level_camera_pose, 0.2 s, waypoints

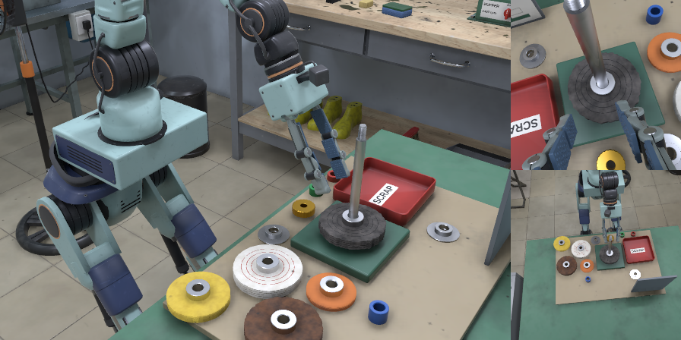R 124 509 810, 40 86 -31, -63 1 -78, 50. Base. Camera 630, 0 53 85, 100 0 0
R531627453540586469437501422050 B500500500

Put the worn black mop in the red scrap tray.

R530628448539586469437501422050
